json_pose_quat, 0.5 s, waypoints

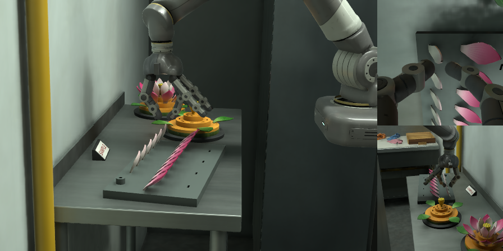R 604 -18 111, -5 1 -100, -98 21 5, 13, tips 0 -19 175, 30 125 157, 0 17 178, -30 121 160. Base. Camera 497 1747 527, 2 -97 -25, -100 -3 2
{"arm": {"position": [0.604, -0.018, 0.111], "rotation": [0.015, 0.628, -0.778, -0.020], "gripper": 0.013, "thumb": [0.000, -0.019, 0.175], "index": [0.030, 0.125, 0.157], "middle": [0.000, 0.017, 0.178], "ring": [-0.030, 0.121, 0.160]}, "base": [0.000, 0.000, 0.000]}

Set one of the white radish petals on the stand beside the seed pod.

{"arm": {"position": [0.602, -0.017, 0.082], "gripper": 0.003, "thumb": [0.000, -0.015, 0.176], "middle": [0.000, 0.011, 0.178], "ring": [-0.030, 0.125, 0.157]}, "base": [0.000, 0.000, -0.001]}
